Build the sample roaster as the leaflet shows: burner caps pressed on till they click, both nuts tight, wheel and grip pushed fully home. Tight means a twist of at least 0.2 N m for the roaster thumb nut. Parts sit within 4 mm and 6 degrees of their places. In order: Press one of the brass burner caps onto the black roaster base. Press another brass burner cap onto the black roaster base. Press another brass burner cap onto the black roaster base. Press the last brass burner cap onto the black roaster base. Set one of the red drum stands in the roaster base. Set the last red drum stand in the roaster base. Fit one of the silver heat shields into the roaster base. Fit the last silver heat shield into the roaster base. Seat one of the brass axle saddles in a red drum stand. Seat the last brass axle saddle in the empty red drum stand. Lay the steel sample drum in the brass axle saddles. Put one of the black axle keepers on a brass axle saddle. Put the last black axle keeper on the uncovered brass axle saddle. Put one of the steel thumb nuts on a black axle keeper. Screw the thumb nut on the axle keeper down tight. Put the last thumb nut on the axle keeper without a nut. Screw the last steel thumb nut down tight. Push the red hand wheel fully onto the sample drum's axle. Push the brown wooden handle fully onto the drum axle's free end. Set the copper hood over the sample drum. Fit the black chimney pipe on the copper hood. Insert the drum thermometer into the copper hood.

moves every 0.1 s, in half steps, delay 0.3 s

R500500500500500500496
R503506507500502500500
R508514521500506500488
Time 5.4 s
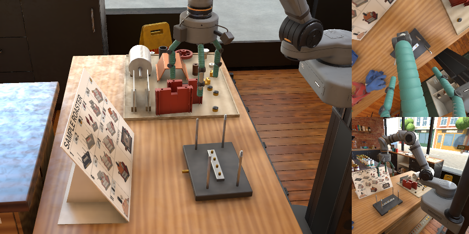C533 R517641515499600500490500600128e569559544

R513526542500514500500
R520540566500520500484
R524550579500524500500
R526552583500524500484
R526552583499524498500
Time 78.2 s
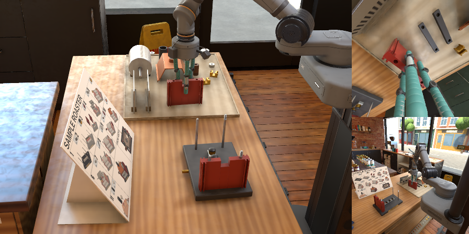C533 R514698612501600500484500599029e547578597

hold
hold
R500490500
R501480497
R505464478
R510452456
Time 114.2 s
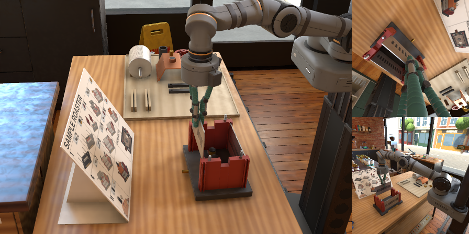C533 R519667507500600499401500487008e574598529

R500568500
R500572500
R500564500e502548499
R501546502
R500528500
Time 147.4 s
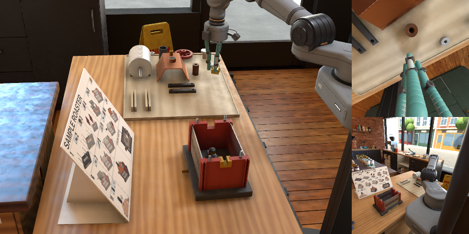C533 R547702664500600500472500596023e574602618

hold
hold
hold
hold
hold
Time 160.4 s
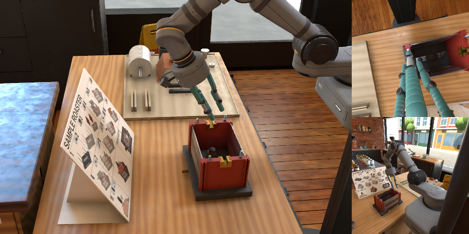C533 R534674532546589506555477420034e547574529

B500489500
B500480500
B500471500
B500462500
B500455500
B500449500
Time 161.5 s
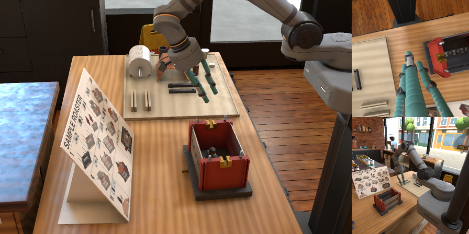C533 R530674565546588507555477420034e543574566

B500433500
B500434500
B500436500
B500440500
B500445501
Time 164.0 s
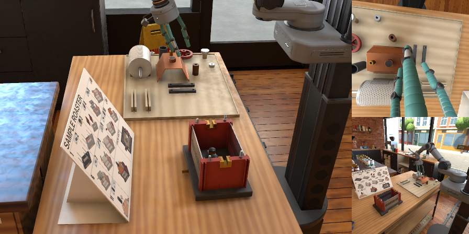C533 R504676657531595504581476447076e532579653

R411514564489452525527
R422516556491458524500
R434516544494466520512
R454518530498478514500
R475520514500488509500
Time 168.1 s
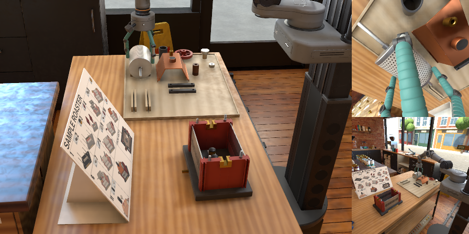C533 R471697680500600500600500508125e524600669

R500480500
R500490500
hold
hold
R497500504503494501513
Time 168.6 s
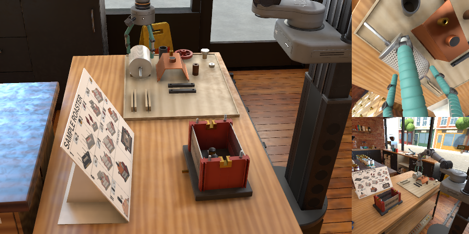C533 R471691680499600500600501508115e525597669

R494500507506488499500
R493500510509480500500
R492502512511474499500
R492502515513472499500
R490504516513472499500
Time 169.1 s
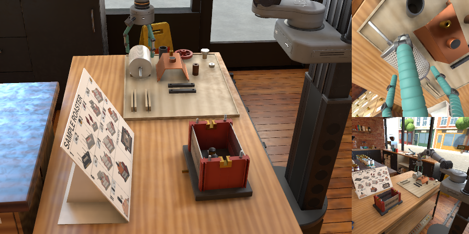C533 R470691681500600503599500515122e525597668

R491506513513472499500
R492504515513472499500
R492506515514474496500
R490512516512476497500
R493522510510480498500
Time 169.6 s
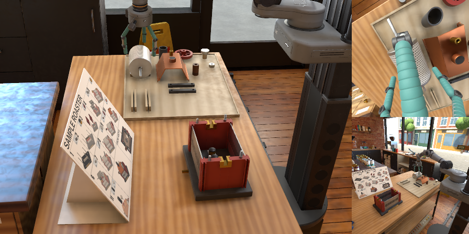C533 R468692685498599515590495543128e524599666

R496526506506488499500
R498522501
R498512501
R498506501500500500500
hold
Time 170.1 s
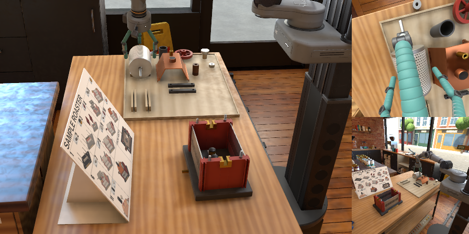C533 R466697688498597522582489556128e523604664

hold
R500500500500500500473
hold
hold
hold
hold
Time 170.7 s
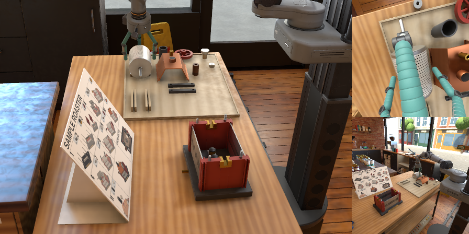C533 R466698688498597522582489556126e522605664

hold
hold
hold
hold
hold
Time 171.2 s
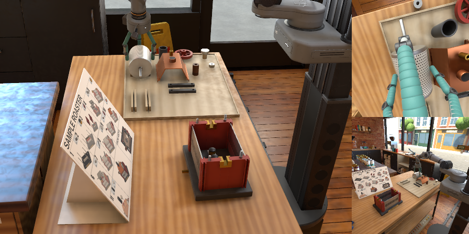C533 R466698688498597522582489556114e522605664

R501500502
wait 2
R501496502
R501488502
R499478503
R500470500
R500470500
R499474498
R500488500
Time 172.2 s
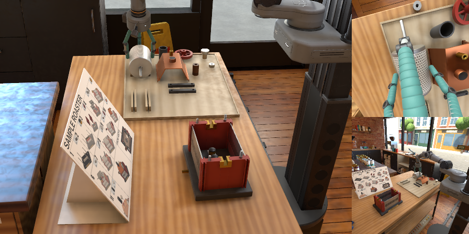C533 R466694688498597523582489556106e523603664

hold
R500500500
hold
R500500500500500500527
R500506500
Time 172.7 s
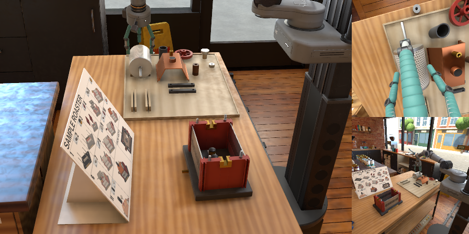C533 R466690688498597522582489556101e523601664

R500512500
R500518500
R501522497
R501526497
R499526498
R500518500
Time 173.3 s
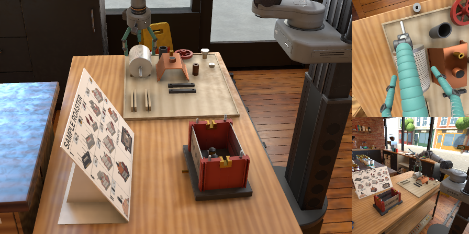C533 R466694688498597522582489556128e523603664

R500510500
R500504500
hold
hold
R498500501500500500472
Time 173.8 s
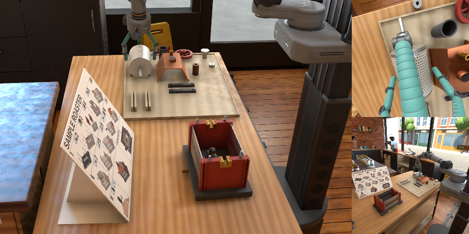C533 R466698688498597522582489556128e522605664

hold
R500500500
hold
hold
hold
hold
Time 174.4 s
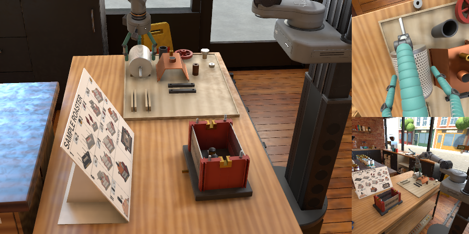C533 R466698688498597522582489556116e522606664

R500504500
R500508500
R500512500
R500516500
R500518500
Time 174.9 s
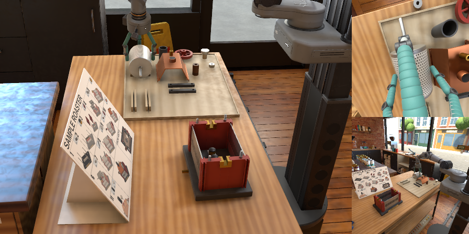C533 R466698688498597522582489556116e522606664

R500520500
R500522500
hold
hold
hold
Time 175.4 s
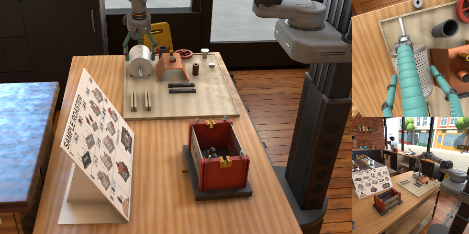C533 R466699688497598521582490556116e522606665

R500514500
R500510500
R500504500
R500500500
R500494500
R500490500
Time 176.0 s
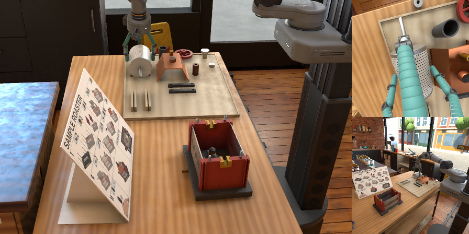C533 R466699688498598522582490556116e522606664

R500488500
hold
hold
hold
R500474500
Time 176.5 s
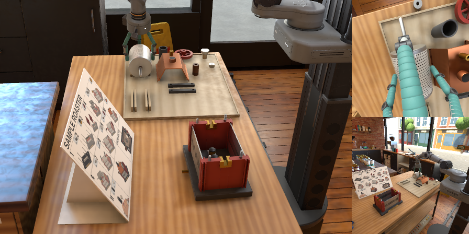C533 R466698688498597523582489556115e522605664

R502454499
R504458498
R502474499
R500488500
hold
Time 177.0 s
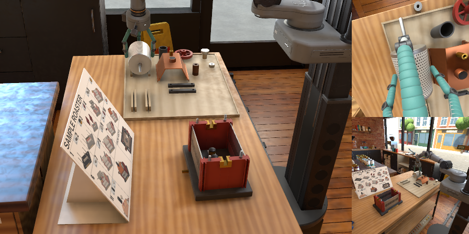C533 R466693688498597523582489556115e523602664

hold
hold
hold
hold
B500503500
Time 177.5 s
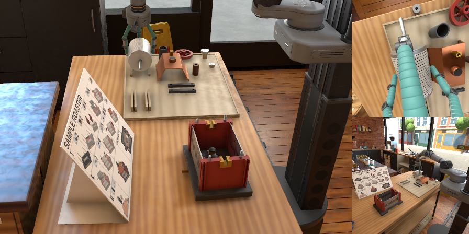C533 R466690688498597523582489556115e523601664

B500513500
B500527500
B500541500
B500550500
R501494493 B500557500
B500560500
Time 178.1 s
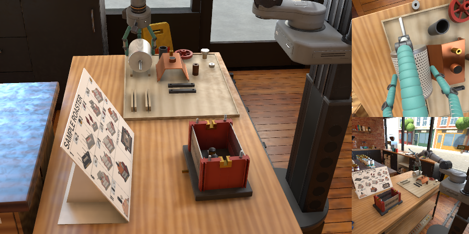C533 R467691683498598522582489556115e524601658

B500559500
B500555500
B500547500
B500536500
B500523500
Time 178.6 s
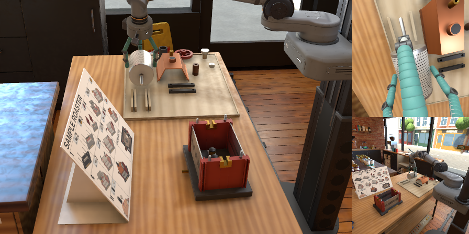C533 R470690651498597523582489556115e527600627

B500510500
hold
hold
hold
hold
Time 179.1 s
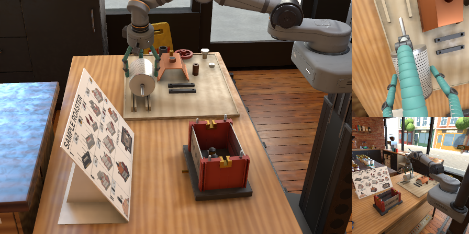C533 R471690633498597523582488556115e529600610

hold
hold
hold
R502486499
R506474493
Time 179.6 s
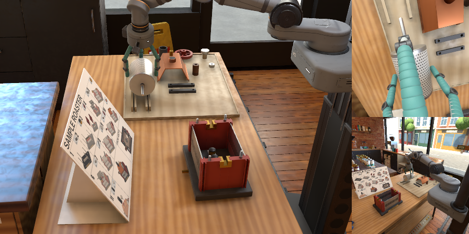C533 R471690634498597523582489556115e529600610

R512462479
R519452465
R528450447
R538456434
R541460426499498498500
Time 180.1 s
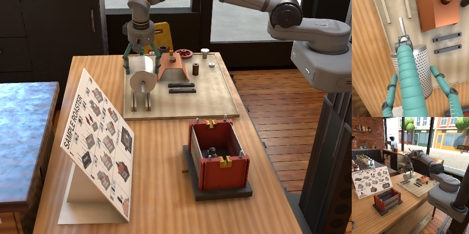C533 R473685631497597523582489556115e531593607

R543464422
R543470422
R544474424499500498500
R543476422
R544476420
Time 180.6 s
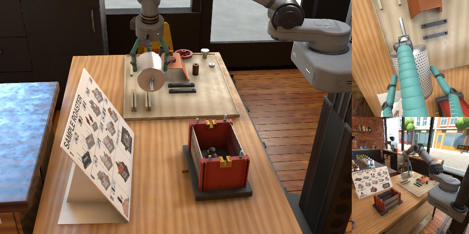C533 R483674612497597523582489557115e539576595

R544478420499498498500
R543480422
R543480422
R544480420
R544480420
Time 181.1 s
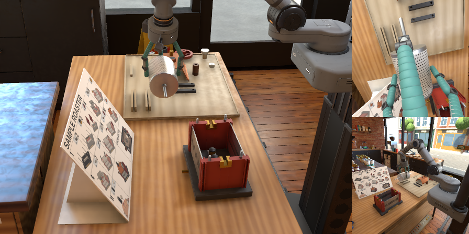C533 R495669591497597523581489558115e548567582

R544480420499498498500
R543480422
R543480421
R544482420
R544482420500498500500
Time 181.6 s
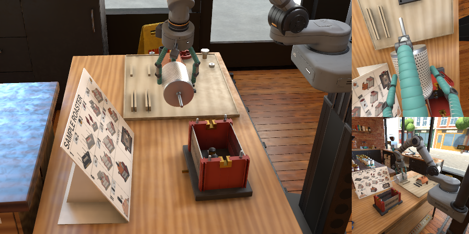C533 R505664571497597523581489558115e555563572

R544484420
R543486421
R543490421497498499500
R543496421
R543502421
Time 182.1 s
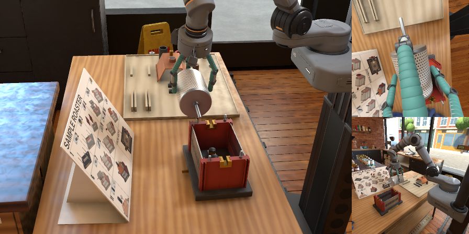C533 R518660546496597523580489559115e565561557

R544510420500498500500
R541524426
R535540437
R523550459
R510552480
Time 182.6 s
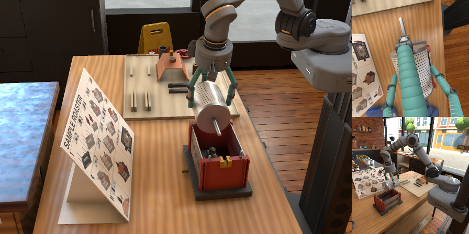C533 R529661526496597523579489560115e569563546

R504542494
R503528501
R501514502
R498506501
hold
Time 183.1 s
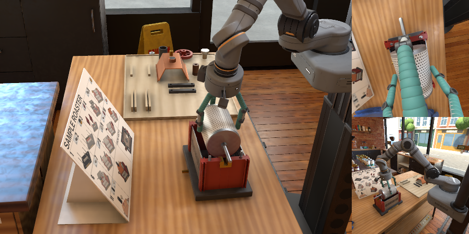C533 R534674516496597523579488560115e569569536

R500498500
hold
hold
hold
hold
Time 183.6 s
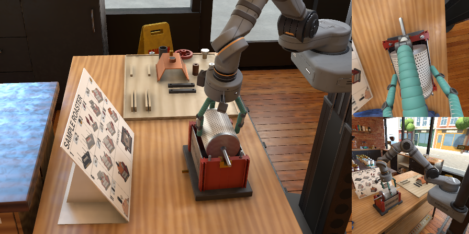C533 R534677516496597523579489560115e568570535

R500498500498500501500
R501502497
R500504496
R500504496497500499500
R499504498
R500506500
R502506499
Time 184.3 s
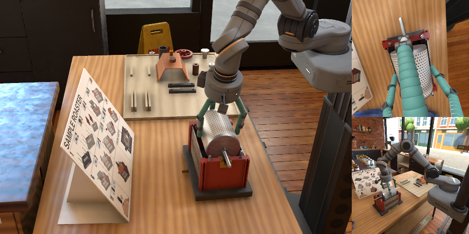C533 R534678515496597522579489560115e567571535

R502506499
R502504499
R501504502
R501506502
R500506500
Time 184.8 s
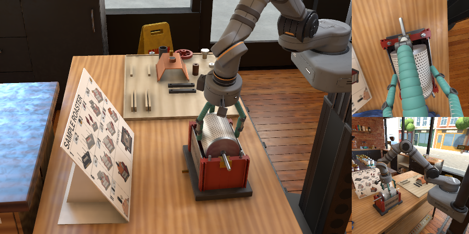C533 R534681515496598522579489560115e567572534

hold
R500498500
hold
hold
hold
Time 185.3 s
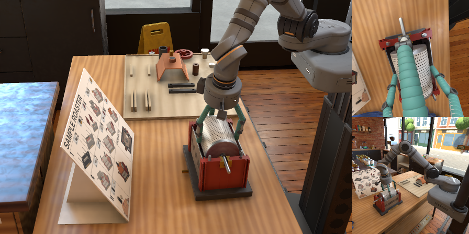C533 R534683515496598522579489560115e566573534

R500500500500500500512
hold
R502500499
hold
R500500500
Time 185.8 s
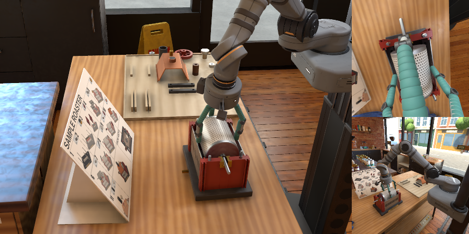C533 R534683516496598522579490560119e566573534

R500492500
R500480500
R501466502
R499456507500498500494
R495454531499492498500
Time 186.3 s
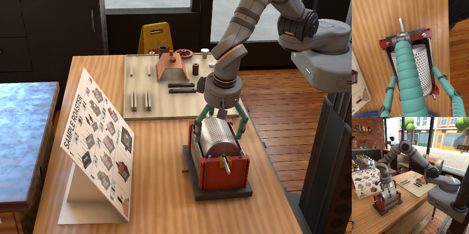C533 R534681515496598522579490560128e567572534

R489462562498486496486
R484480589496480495500
R481498601495478494489
R482510603497476493500
R481516601497476493487
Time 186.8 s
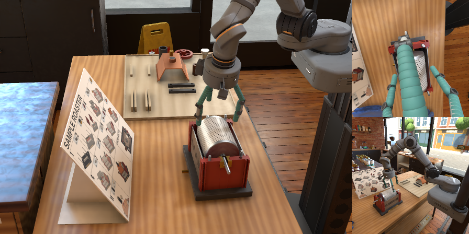C533 R532671528496598519572490569114e568563547

R483520601496476495500
R484524602496478495487
R483526601496478495500
R481526601496476495487
R481526601496476495500
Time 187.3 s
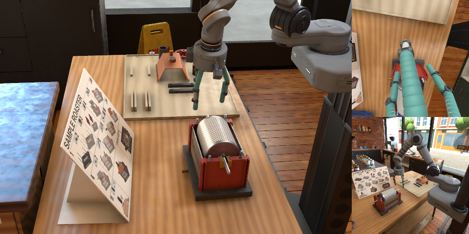C533 R527676556497599514554490584094e563559567

R481526601496478495487
R482528599496478497500
R482528599495476498488
R483526601495476498500
R481526601495476498488
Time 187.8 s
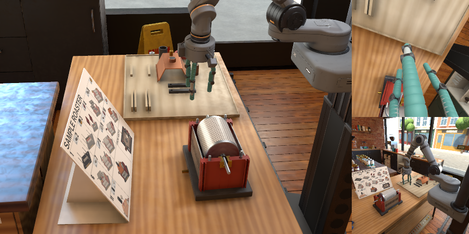C533 R522682582498600510535492593074e557561582

R482528599495476498500
R482530599495476498487
R482532599496476500500
R483532596496476500490
R485530582496480500500
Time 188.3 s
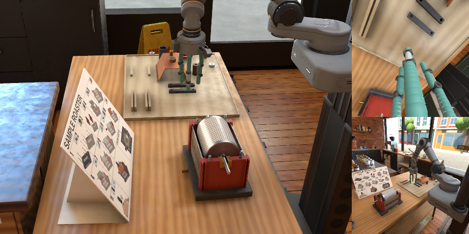C533 R517691612500600504510496599054e549568609

R487528568496484502497
R492526544498490501500
R496524524500494500500
R497518508
R498510501
